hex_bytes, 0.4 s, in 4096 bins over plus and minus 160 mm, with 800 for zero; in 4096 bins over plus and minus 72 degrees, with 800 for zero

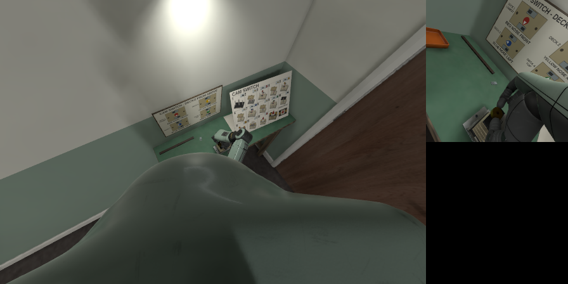R 47 894 433, -2 100 1, -78 -2 62, 13, tips 22 33 128, 23 78 131, 8 54 76, -14 51 67. Camera 965, 0 89 45, 100 0 0

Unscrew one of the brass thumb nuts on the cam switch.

8007E27FC7F97E9B59E2B80080080080280C7F48007E98648007EA864
